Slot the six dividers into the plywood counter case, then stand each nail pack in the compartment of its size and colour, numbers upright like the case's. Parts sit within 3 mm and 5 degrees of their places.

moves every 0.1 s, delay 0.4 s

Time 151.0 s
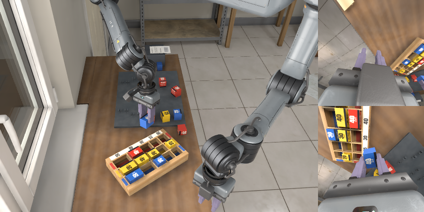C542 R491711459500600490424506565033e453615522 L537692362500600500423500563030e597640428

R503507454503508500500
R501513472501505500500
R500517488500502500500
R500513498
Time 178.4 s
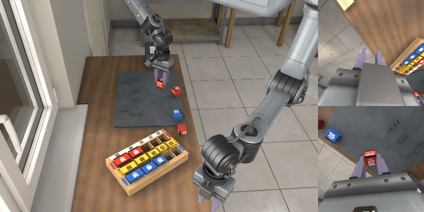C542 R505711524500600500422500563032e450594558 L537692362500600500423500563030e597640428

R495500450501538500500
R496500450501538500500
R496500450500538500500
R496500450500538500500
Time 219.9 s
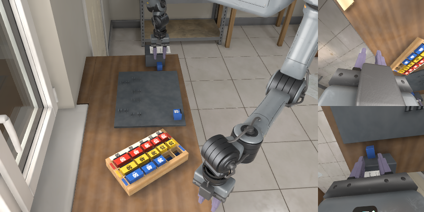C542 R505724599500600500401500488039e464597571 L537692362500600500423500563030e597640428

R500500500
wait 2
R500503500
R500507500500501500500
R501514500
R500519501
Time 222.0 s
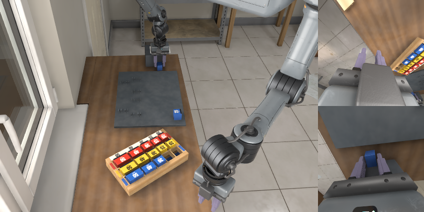C542 R505735599500600500401500488034e470605570 L537692362500600500423500563030e597640428

R500500500
R500500500500500500497
hold
hold
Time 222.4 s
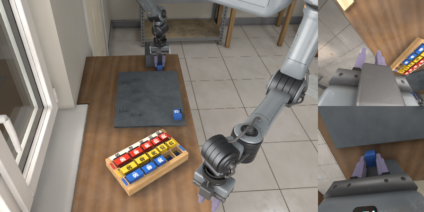C542 R505735599500600500401500488028e470605570 L537692362500600500423500563030e597640428

hold
R500500500500500500497
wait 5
R500494500
R500485500
R499471501
R499459500
R499452500
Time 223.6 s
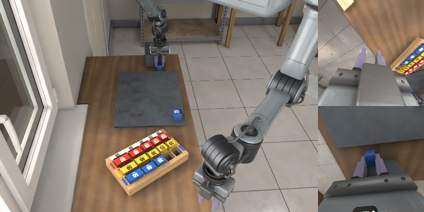C542 R505734599500600500401500488027e469605570 L537692362500600500423500563030e597640428

R500451500500500500500
R500451500
R500451500
R500451500
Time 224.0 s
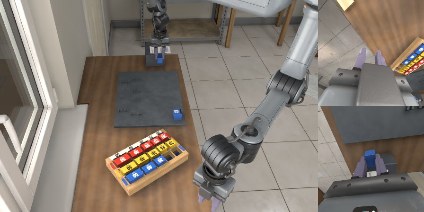C542 R504717599500600500401500488027e462592573 L536692362500600500423500563030e597640428

R500452500
R500453500
R500456500
R500469500
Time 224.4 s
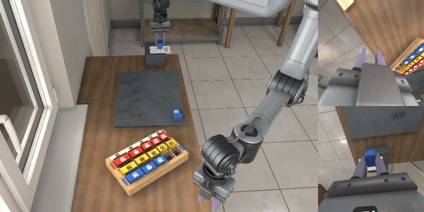C542 R505695599500600501401500488027e455574575 L537692362500600500423500563030e597640428

R500483497
R501493487
R500498475500501500500
R500501457500502500500
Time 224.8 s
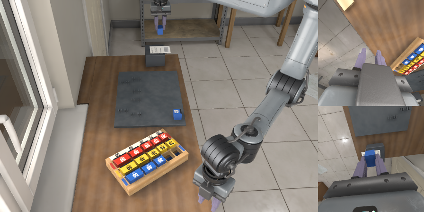C542 R504677599500600500401500488027e452560574 L536692362500600500423500563030e597640428

R500501444500503500500
R500500441
R500500446499502500500
R500501463
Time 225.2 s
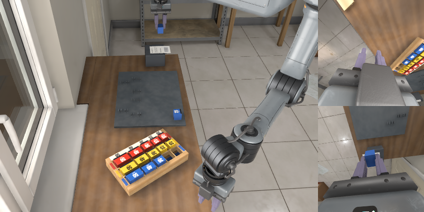C542 R505675588500600500401500490027e451555573 L537692362500600500423500563030e597640428

R500504480500501500500
R500515492
R500527498
R501537500
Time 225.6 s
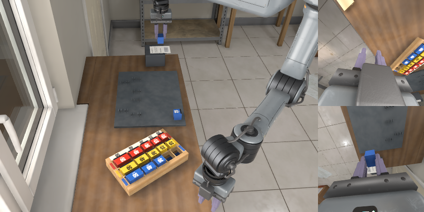C542 R505675565500600500400500493027e451553572 L537692362500600500423500563030e597640428

R501542500
R500544499
R499544500
R499544501
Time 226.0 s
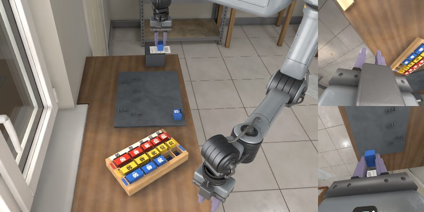C542 R505686563500600500400500493027e451563573 L537692362500600500423500563030e597640428

R500544500
R500544499
R500542500
R500533500
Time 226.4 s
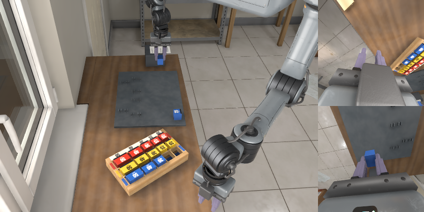C542 R505706563500600500400500493027e454579571 L537692362500600500423500563030e597640428

R500522500
R500511501
R500503501
R500500501
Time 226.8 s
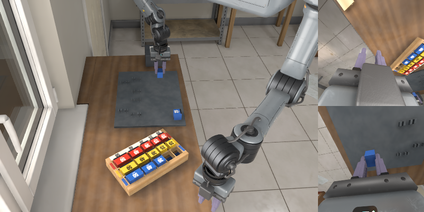C542 R505724563500600500400500493027e458593568 L537692362500600500423500563030e597640428

hold
hold
R500501500
R500502500
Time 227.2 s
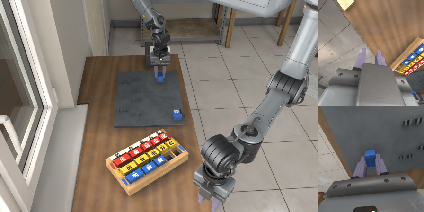C542 R505727563500600500400500493027e459596568 L537692362500600500423500563030e597640428

R500505500
R500509500
R500509499
R500507499
hold
R500501501500500500512
